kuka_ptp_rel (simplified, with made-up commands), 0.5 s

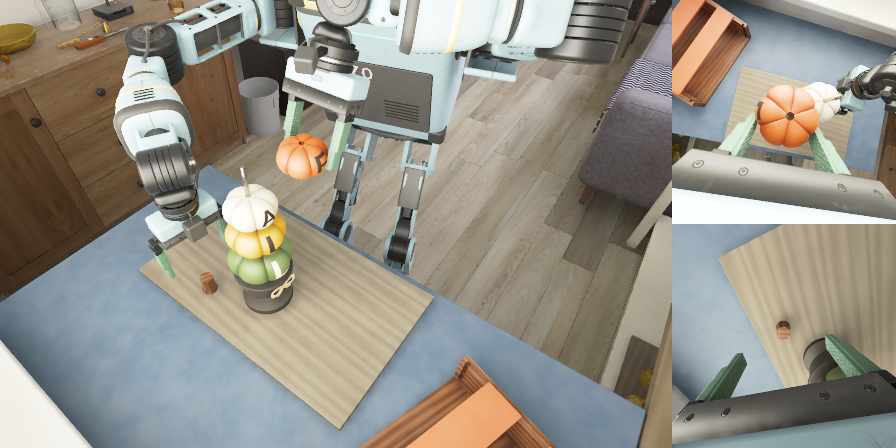R joints 114 25 -97 69 -88 82 -22, 611 -180 127, -1 0 -100, -91 41 1, 110. L joints 141 21 -93 97 -86 82 62, 533 34 370, 39 -10 -91, -25 -97 0, 71. Torso joints 418. Base. Camera 999 264 759, -64 -26 -73, -37 93 -1

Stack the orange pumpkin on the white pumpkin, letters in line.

R: PTP_REL {A1 -0.20, A2 -0.09, A3 -0.08, A4 -0.05, A5 -0.05, A6 -0.11, A7 0.05}
L: PTP_REL {A1 -0.94, A2 -13.26, A3 -0.29, A4 -15.33, A5 0.81, A6 -1.14, A7 -4.78}
L: GRIP(61.9)
SET_torso({t1 1.2})
